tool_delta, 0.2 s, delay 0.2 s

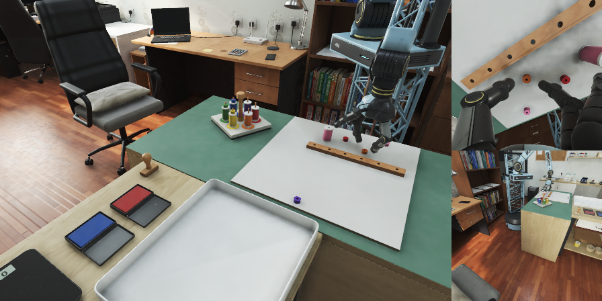R 488 552 868, 0 100 0, -38 0 93, 47, tips 0 -36 176, 30 124 157, 0 34 178, -30 123 159. Base. Camera 1390, -1 56 83, 100 2 0

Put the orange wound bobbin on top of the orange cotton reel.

R498500509500500500489t500507500i500500500m500493500r500502498 B500500500
